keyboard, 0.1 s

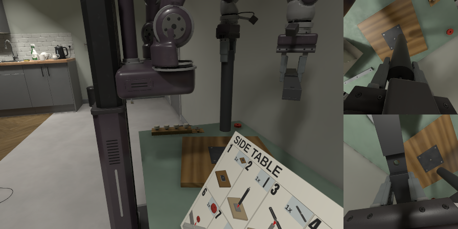R 353 109 638, -2 100 0, -89 -2 46, 34. L 216 61 854, 0 100 -1, 65 1 76, 47. Base. Camera 478, -1 32 95, 100 4 0

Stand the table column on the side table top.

R> x10 L> f1 s5 x9
